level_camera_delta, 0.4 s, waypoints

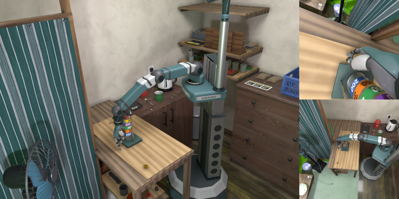R -215 1043 1407, 59 80 13, -78 60 -17, 0, tips 33 78 95, 29 110 121, 6 40 64. Base. Camera 1116, -2 46 89, 100 5 0

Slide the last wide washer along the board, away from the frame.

R499516500500500501500t500500501i500500500m500500500 B500500500
